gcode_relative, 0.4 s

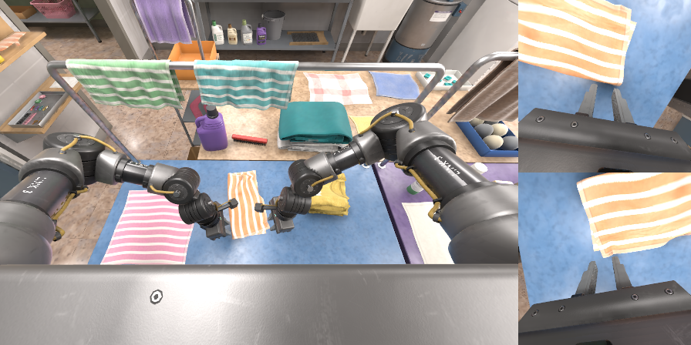R 342 -48 912, -1 25 -97, 98 21 5, 28. L 324 119 912, 1 -26 -97, -98 -22 4, 28. Base. Head 0 58. Camera 119 0 1625, 53 0 -85, 0 -100 0

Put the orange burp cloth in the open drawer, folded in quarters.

T1 G91 G1 X10.0 Y25.4 Z-15.7 A-1.4 B0.9 C0.5 S27.9
T2 G91 G1 X2.8 Y-21.3 Z-15.6 A1.7 B-0.7 C0.1 S27.7
